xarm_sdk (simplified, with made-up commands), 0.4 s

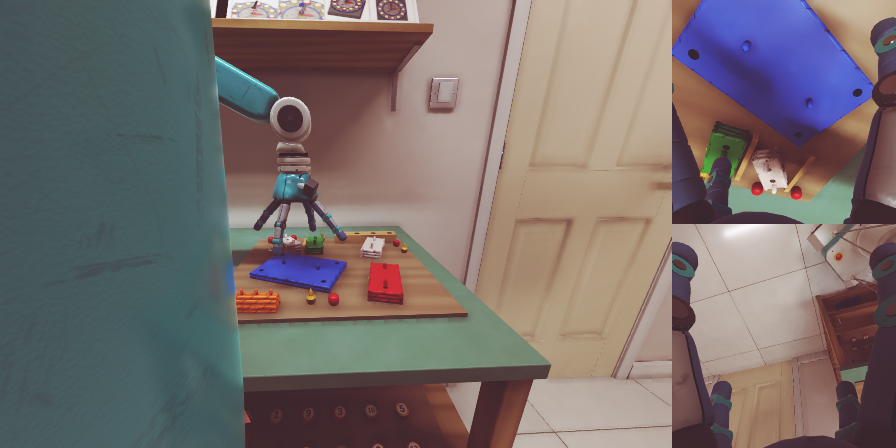R 274 -390 1247, 0 0 -100, 0 100 0, 126, tips 0 -73 123, 72 0 123, 0 72 123, -72 0 123. L 275 490 888, 0 0 -100, -76 -65 1, 126, tips 0 73 123, 95 0 110, 0 -73 123, -96 0 109. Base. Head 60 16. Camera 124 81 1038, 49 83 -27, 86 -51 0
right.set_servo_cartesian([273.8, -389.6, 1246.7, 180.0, -0.1, -180.0])
right.set_gripper_position(850)
right.move_thumb(0.0, -72.6, 123.2)
right.move_index(72.4, 0.0, 123.3)
right.move_middle(0.0, 72.4, 123.3)
right.move_ring(-72.4, 0.0, 123.3)
left.set_servo_cartesian([275.1, 490.1, 888.2, 179.7, 0.0, -49.6])
left.set_gripper_position(850)
left.move_thumb(0.0, 72.8, 123.1)
left.move_index(95.1, 0.0, 109.6)
left.move_middle(0.0, -72.6, 122.9)
left.move_ring(-95.6, 0.0, 108.9)
base.move(0.0, 0.0, 0.0)
head.move(59.5, 15.9)

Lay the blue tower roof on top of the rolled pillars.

right.set_servo_cartesian([273.8, -389.6, 1246.8, 180.0, -0.1, -180.0])
right.move_ring(-72.3, 0.0, 123.3)
left.set_servo_cartesian([277.0, 489.3, 866.4, 179.7, 0.0, -49.6])
left.set_gripper_position(780)
left.move_thumb(0.0, 67.2, 125.1)
left.move_index(95.4, 0.0, 109.6)
left.move_middle(0.0, -65.4, 125.1)
left.move_ring(-94.6, 0.0, 109.9)
head.move(59.4, 16.0)
